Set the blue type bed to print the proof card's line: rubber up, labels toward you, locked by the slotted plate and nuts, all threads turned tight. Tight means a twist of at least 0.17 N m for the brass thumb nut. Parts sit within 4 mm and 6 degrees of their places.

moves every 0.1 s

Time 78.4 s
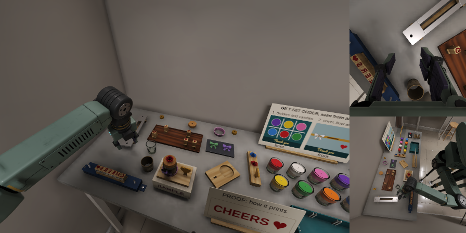C539 R450613350485595528578493563053e417568253

R498500524499518505500
R499500524499518506504
R499500524498518506500
R499500524498518505500
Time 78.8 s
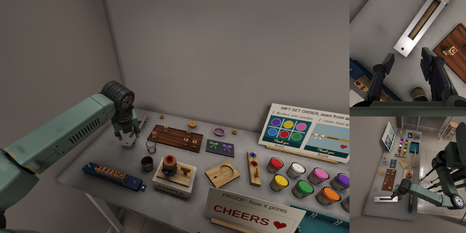C539 R450613359485594529590501543057e418567261

R499500524497517504500
R499501525496517504500
R499502526495518504500
R499503526495518503500
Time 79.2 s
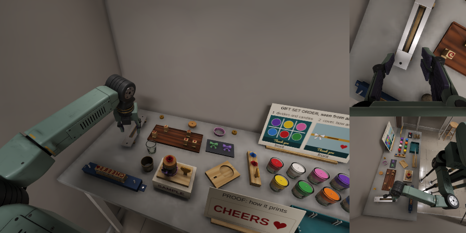C539 R449613370488596526598509515057e421567271

R499503525494517501503
R499503526492516500500
R499505526489515499500
R499506524488513498500
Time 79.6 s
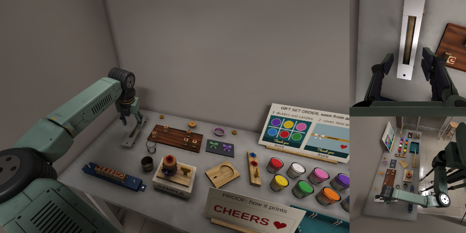C539 R449615381494599515599508492060e426567284

R499506521487511496500
R500507516488507495500
R500510510491504497500
R500512504496502499500
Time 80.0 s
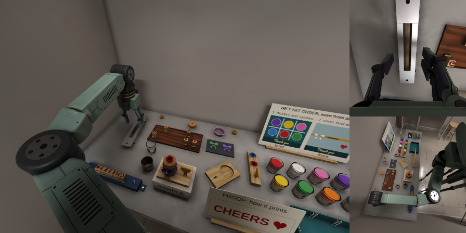C539 R449619387500600500598500482060e434568298

R500508501
R500503500500500500500
R500500500
hold
R500500500
R499504500
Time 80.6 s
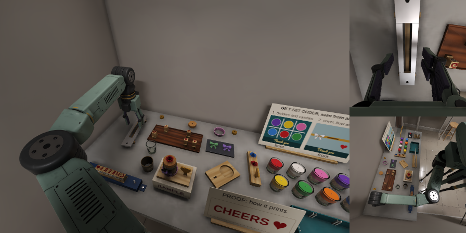C539 R449620387500600500598500481060e434569298

R499510501
R499517501
R500520501
R499518500
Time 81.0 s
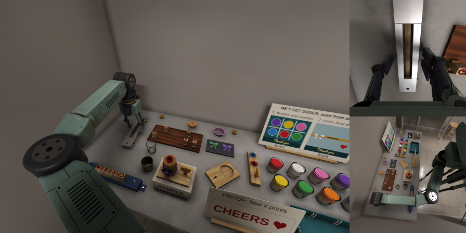C539 R449626387500600500598500481060e434572298

R499513500
R500507500
hold
hold
R500499500500499500483
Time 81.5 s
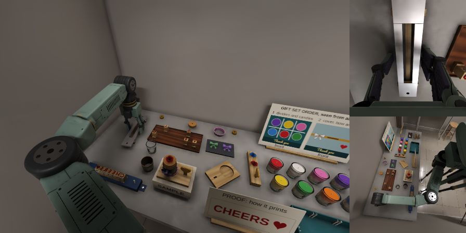C539 R448630387500600500598500481060e434574298

hold
R500500500500500500500
R500500500
hold
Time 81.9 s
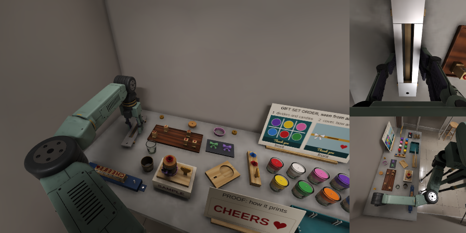C539 R448629387500600500598500482047e434574298

hold
R500500500500500500495
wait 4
R500493500
R500485500
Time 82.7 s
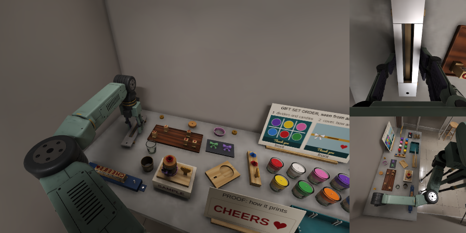C539 R448628387500600500598500482047e434574298

R500471499502499501500
R500461497504497501500
R498459492508493503500
R497467487511489504500e484487471
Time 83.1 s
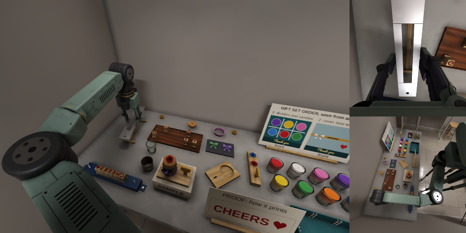C539 R448613385496600508599505489047e432566294

R497474483512487504500
R497476481511486503500
R496477479511485502500
R496480476510484500500
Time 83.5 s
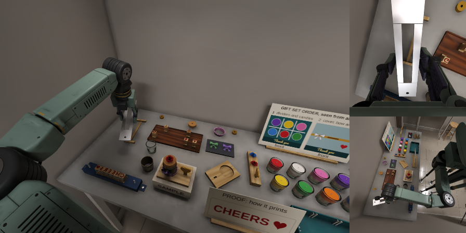C539 R447604377489597523599509511047e425562280

R496484474508483499500
R496486473507483498500
R496489471505483497500
R495492470504482496500
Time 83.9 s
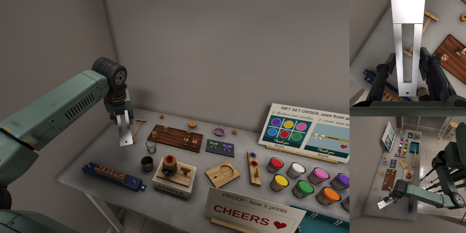C539 R445598365485594530593504536047e421559267

R495495469503482496500
R496497469502483496500
R496499469501483496500
R495501468500482495500
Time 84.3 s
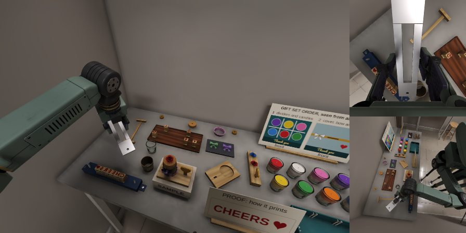C539 R443597352483594529581497559047e419559255

R495504467499482494500
R496505468499483494500
R496508470498483493500
R496511470496483493500
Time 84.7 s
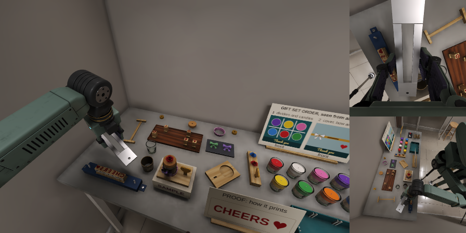C539 R441600339485596523563491577047e418560243

R496514472495483493500
R497516473494484493500
R498518475492485492500
R497521477491486491500e497518495
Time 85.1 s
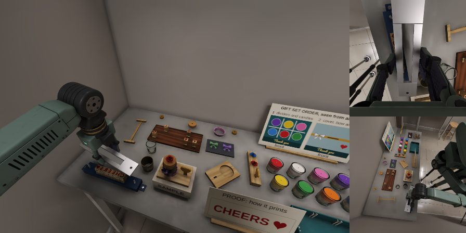C539 R440607328492599511543494590047e418562237

R498525481490488492500e496521500
R499527485491490493500e497518501
R499523491494494496500e498512500
R499517496e498516502
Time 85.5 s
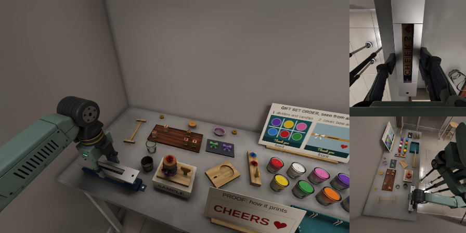C539 R439618323500600500531500595047e417569236

R500509499e498514501
R501503500500500500500
hold
hold
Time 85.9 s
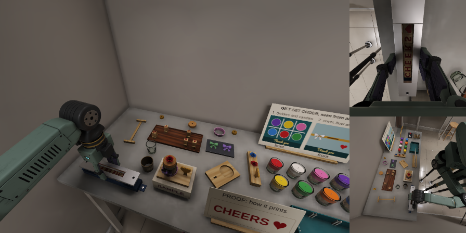C539 R440620322500600500531500595047e416573236

R499502501
R499506501
R499508501
R500508500
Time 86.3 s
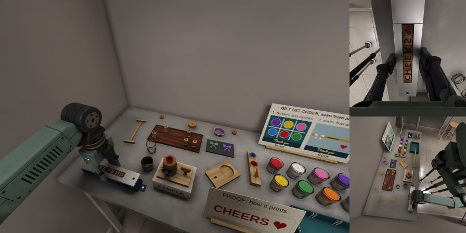C539 R439622323500600500531500595047e416574237

R500509500
R500510500
R500510500
R500509500
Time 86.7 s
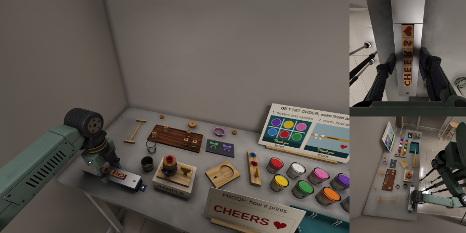C539 R439626323500600500531500595047e416576236

R500506500
hold
hold
R500500500500500500510
R500500500500500500509
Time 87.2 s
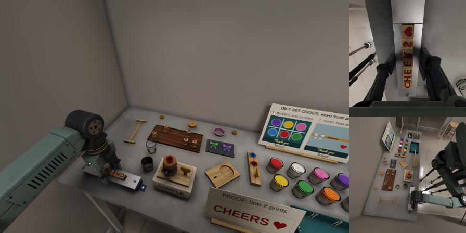C539 R439628323500600500531500595047e416577236

hold
hold
hold
hold
R500493500
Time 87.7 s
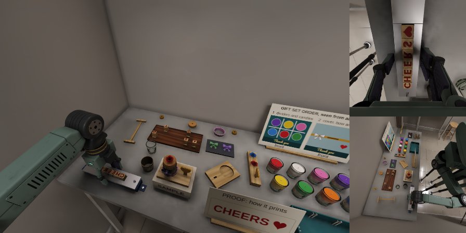C539 R439628323500600500531500595056e416577236

R500484500501500500496
R500472500503500503500e500501501
R501465501506499506490e499514503
R504464505511498508500e499515501
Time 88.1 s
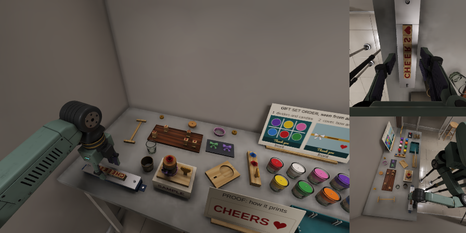C539 R439617323496600505531497595049e416578236

R509469510514497510492e500499500
R522474519514497508500e501475504
R535481528512497504500e502469520
R543489534508497500500e501478536
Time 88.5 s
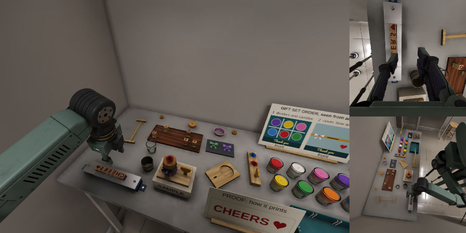C539 R448606330485596523528482594041e416571240

R547496535505497497500e502489547
R547499534503497495500
R548500533503497495497
R549500532503498495500
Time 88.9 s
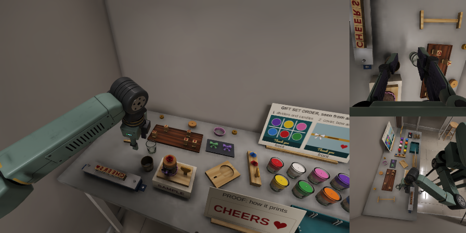C539 R467605345488595527522476594041e418566260

R549500530503498495500
R550500529502498494500
R551500528502497494500
R552500527502497494500
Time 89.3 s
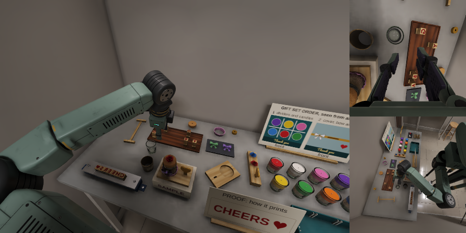C539 R488605357494595530517472594038e425564280

R552500525502498495500
R552500524502498495500
R553500523502497494500
R555500522502497494500e530501539
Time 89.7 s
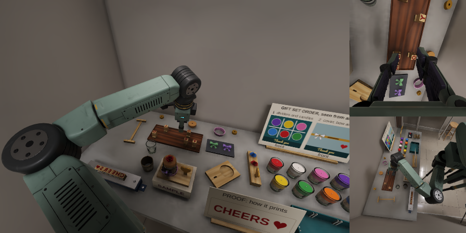C539 R507605366499595531512469594038e436562298

R554500520502498495500e532502537
R555500519502498495500
R555500518501497494500
R555500516501497494500
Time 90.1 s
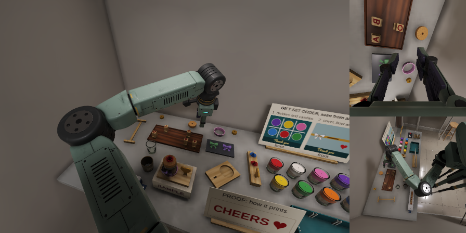C539 R530605374505594533506467594038e451562313

R555499514501498494497
R557500513501498494500
R556501512500498495500
R557505511497497495500
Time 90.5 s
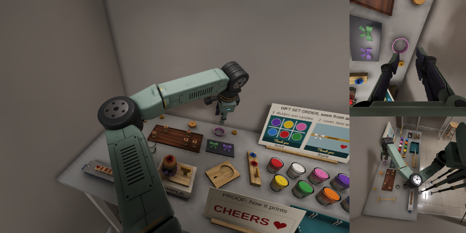C539 R557605381512594533499467594035e468562324

R553510509493497495500
R542519507488498496500
R530527504484499497500
R515530502482499498500
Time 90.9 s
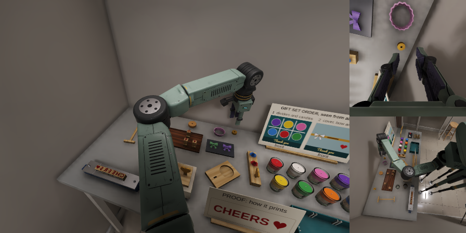C539 R575612384516597518494483598035e486567331

R506527500484499499500
R502522500489500499500
R500518499
R499510500499500500500
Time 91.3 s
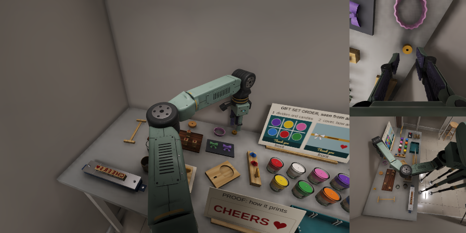C539 R577622384517599501494500600035e491574333

R499503500
hold
R500500500
R500501500
R500507500
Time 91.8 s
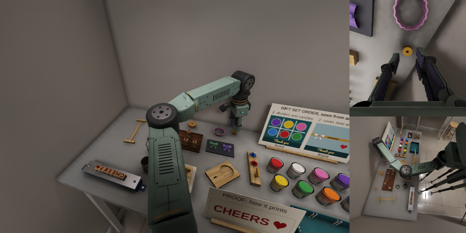C539 R577623384517599501494500600035e491574333

R500513499
R500517499
R500516500
R500510500
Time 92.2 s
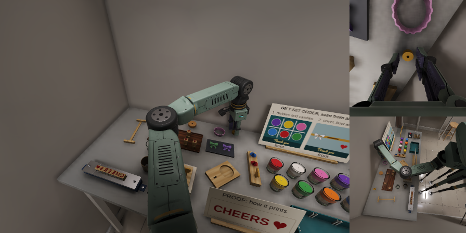C539 R577629383517599501494500600035e491577333

hold
hold
R500500500500500500484
hold
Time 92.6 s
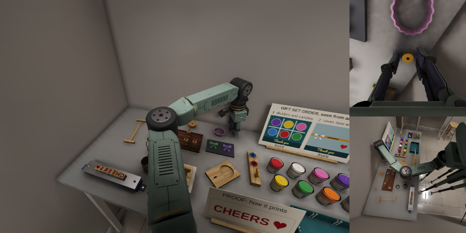C539 R576630383517599501494500600034e491577333

hold
hold
hold
hold
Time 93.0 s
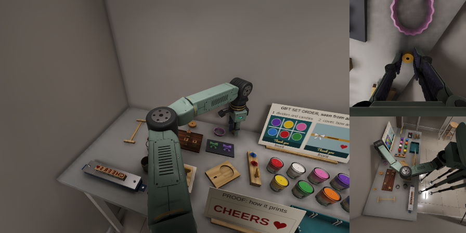C539 R577630383517599501494500600024e491577333

R500500500500500500494
hold
hold
hold
hold
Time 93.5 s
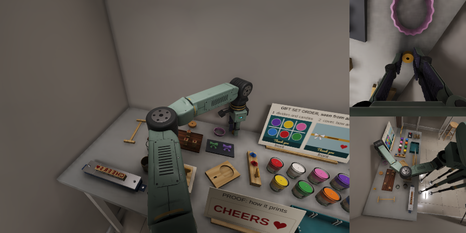C539 R577630383517599501494500600023e491577333

R500493500
R499485500
R494471497502498500500
R489460494505497500500e484481495
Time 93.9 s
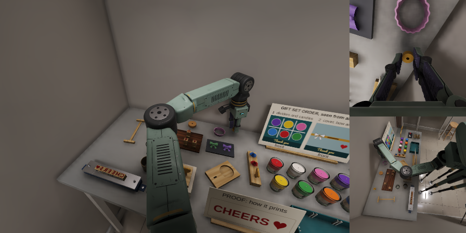C539 R575622382517599504492498600023e490574333

R484451491508496501500e478475492
R482450490509496501500
R480448489509495501500
R478449489509495500500
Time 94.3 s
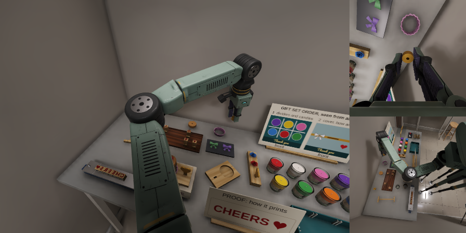C539 R567601378515597518485484598023e480563329

R475452489508495500500
R470455488508494501500
R464460487507493501500
R458468487505493501500
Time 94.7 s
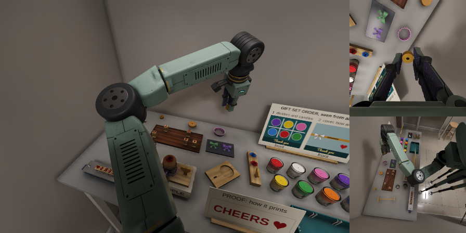C539 R554583373513594531477473593023e469552321

R451479487503493502500e463480470
R448490487500494502500e463483468
R446497485499494502500e462489466
R445499483498493502500e463496466
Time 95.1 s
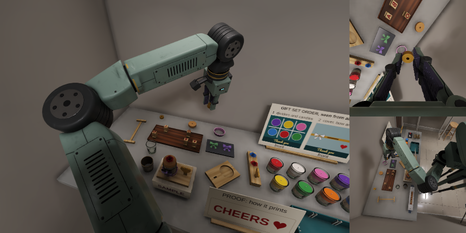C539 R532579367507594533469471591023e453546308

R446501480498493503500e465497464
R448500477498493503500e467498463
R449500473498493502500e468497459
R452500470498493502500e471499458
